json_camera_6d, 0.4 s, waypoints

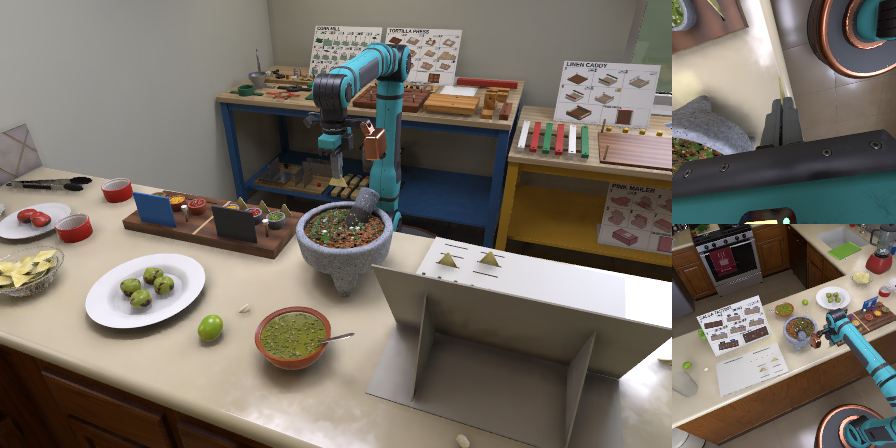R 4 -137 1312, 6 85 53, 41 -50 76, 1. Base. Camera 738, -5 -84 -54
{"arm": {"position": [0.004, -0.137, 1.312], "rotation": [-0.910, -0.172, 0.378, 0.411, -0.503, 0.760], "gripper": 0.001}, "base": [0.000, 0.000, 0.000]}

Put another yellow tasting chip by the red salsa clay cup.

{"arm": {"position": [-0.160, -0.158, 1.368], "rotation": [-0.921, -0.167, 0.353, 0.386, -0.513, 0.767], "gripper": 0.000}, "base": [0.000, 0.000, 0.000]}
